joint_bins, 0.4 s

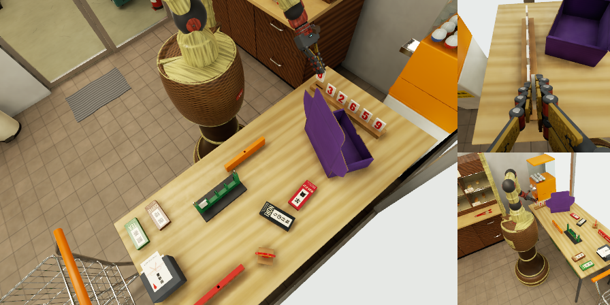R joints -46 -13 92 70 -77 44 -44, 507 226 966, 65 -30 -70, -42 -91 0, 5. Torso joints 347. Base. Camera 669 -669 1870, -33 34 -88, 87 48 -14

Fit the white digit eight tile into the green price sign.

143 94 122 167 139 137 130 0 128 128 128 128
